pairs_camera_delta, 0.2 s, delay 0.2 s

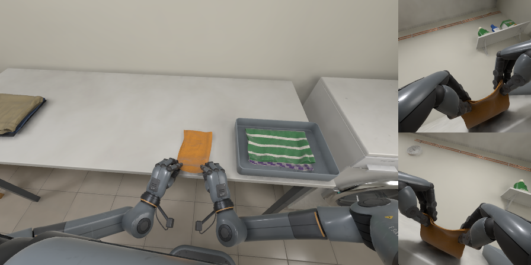R 20 136 649, -32 -30 90, 4 -95 -31, 0, tips 17 38 124, 24 52 125, 6 50 126, -13 47 121. L -79 127 652, 44 -27 86, -5 95 32, 0, tips 16 -36 124, 24 -51 125, 6 -50 125, -13 -47 121. Base. Head 9 52. Camera 1467, 0 -62 -78

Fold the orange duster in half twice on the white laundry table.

R: position x=+1 y=-28 z=-11 rotation rx=-12.3 ry=-1.0 rz=+0.8 thumb thumb_x=+1 thumb_y=+13 thumb_z=-4 index index_x=-1 index_y=-8 index_z=-3 middle middle_x=+0 middle_y=-5 middle_z=-3 ring ring_x=+0 ring_y=+0 ring_z=+0 | L: position x=+0 y=-28 z=-10 rotation rx=-12.4 ry=-1.0 rz=+0.3 thumb thumb_x=+1 thumb_y=-13 thumb_z=-4 index index_x=-1 index_y=+9 index_z=-3 middle middle_x=+0 middle_y=+4 middle_z=-2 ring ring_x=+0 ring_y=+0 ring_z=+0 | base forward=+0 left=+0 turn_left=+0.0
